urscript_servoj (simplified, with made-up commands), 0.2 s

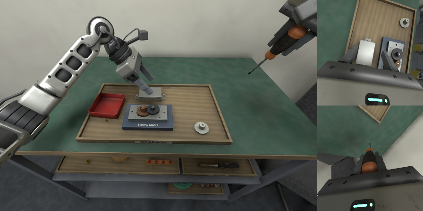R joints 119 61 -93 112 -93 90 -86, 472 -275 239, 49 -6 -87, 62 73 30, 29. L joints 58 24 -40 87 -100 93 -40, 505 58 82, 2 -59 -81, -100 -4 0, 70. Torso joints 363. Base. Head 3 46. Camera 120 4 377, 69 4 -72, 6 -100 0
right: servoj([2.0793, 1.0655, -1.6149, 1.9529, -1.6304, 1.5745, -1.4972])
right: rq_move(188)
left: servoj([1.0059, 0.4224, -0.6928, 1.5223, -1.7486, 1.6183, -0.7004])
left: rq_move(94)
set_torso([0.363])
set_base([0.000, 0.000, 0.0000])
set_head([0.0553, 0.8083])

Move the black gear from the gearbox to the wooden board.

right: servoj([2.0807, 1.0653, -1.6139, 1.9524, -1.6295, 1.5758, -1.4976])
right: rq_move(211)
left: servoj([0.9698, 0.4632, -0.6571, 1.7206, -1.7303, 1.6698, -0.5588])
set_base([0.000, 0.000, 0.0003])
